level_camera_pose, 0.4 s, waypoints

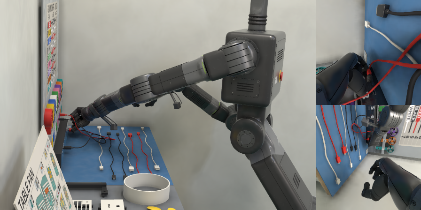R -44 481 1992, -30 64 71, -92 0 -39, 14, tips 17 26 107, 17 68 108, 6 43 74, -10 41 66, -21 39 59. L -338 578 1881, -76 65 -7, 8 -1 -100, 5, tips 19 -33 106, 18 -60 108, 6 -46 62, -10 -44 56, -22 -42 51. Base. Camera 601, 1 23 97, 100 -6 0
R489620748470564571408500461014t500500500i500500500m500500500r500500500l500500500 L416644720424565493508499400005t500500500i500500500m500500500r500500500l500500500 B500500500

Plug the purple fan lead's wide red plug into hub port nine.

Rt500499500l499500499 L416644720424565493509499400000t499498499i500501499m500502507r500502506l501502505
